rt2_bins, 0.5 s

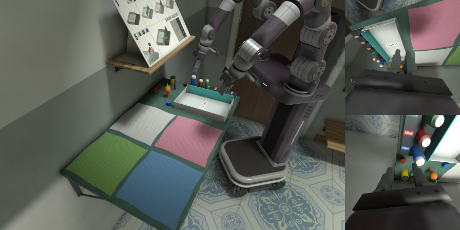R 452 -212 132, 27 -8 -96, 31 95 0, 52. L 441 188 216, 16 -34 -93, 90 45 -1, 15. Base. Camera 794 890 704, -13 -76 -64, -98 18 -1

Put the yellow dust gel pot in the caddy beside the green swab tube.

0 123 102 127 127 124 180 115 128 128 128 128 128 128 214 128 128 128
